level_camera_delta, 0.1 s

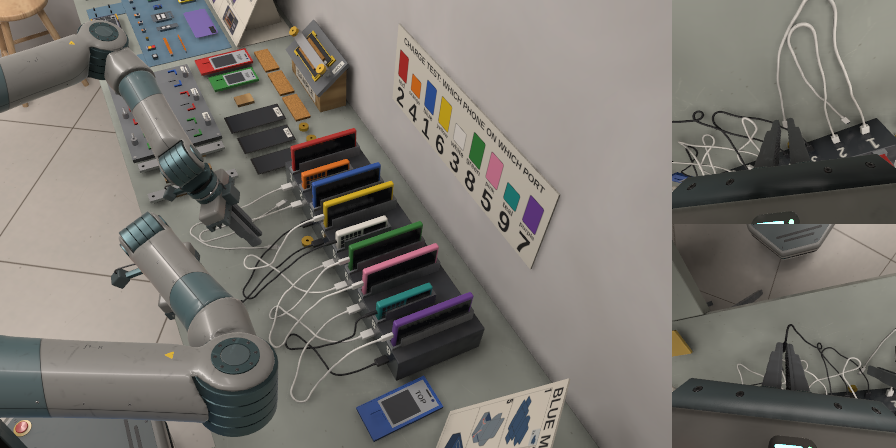R -236 1020 646, 26 97 2, -7 0 100, 7. L -184 1077 902, 47 88 2, -3 0 100, 14. Base. Camera 1122, 0 75 66, 100 0 0

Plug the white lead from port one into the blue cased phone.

R500500500500500500493 L500525501500500500500 B500500500
